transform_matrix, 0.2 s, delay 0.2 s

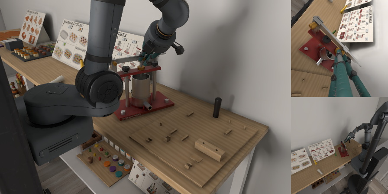R 482 28 241, 21 67 -71, 21 68 71, 17. Base. Camera -152 -612 546, 62 62 -47, 71 -71 0
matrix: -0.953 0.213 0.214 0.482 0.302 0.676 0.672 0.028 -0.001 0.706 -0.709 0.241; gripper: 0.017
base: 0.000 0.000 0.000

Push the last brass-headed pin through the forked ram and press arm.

matrix: -0.953 0.213 0.215 0.483 0.302 0.675 0.673 0.034 -0.002 0.707 -0.708 0.241; gripper: 0.000
